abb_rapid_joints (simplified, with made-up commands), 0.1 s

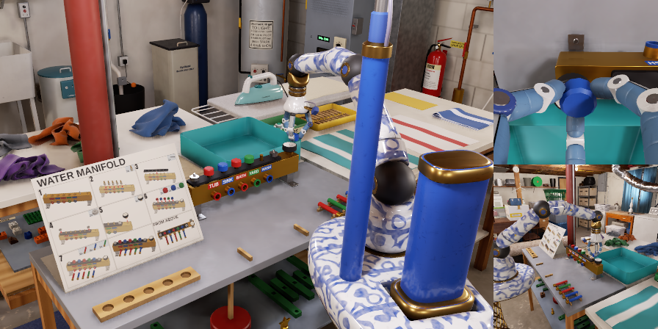R joints 3 44 16 63 -11 74 -72, 636 58 192, 0 0 -100, 10 100 0, 27, tips 0 -19 146, 20 12 146, -19 11 145. Torso joints 579. Base. Camera -983 645 856, 88 -23 -41, -24 -97 2
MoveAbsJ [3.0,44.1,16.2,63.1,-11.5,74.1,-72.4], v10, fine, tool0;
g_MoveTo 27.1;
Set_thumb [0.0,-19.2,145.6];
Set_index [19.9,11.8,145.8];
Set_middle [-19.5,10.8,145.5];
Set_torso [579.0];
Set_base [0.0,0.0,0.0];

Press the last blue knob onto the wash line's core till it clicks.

MoveAbsJ [-2.5,43.8,16.6,63.7,-11.4,74.2,-66.5], v400, fine, tool0;
g_MoveTo 12.2;
Set_thumb [0.0,0.1,135.6];
Set_index [-5.0,-3.5,130.6];
Set_middle [5.5,-2.9,130.5];
Set_base [-0.1,0.2,0.0];
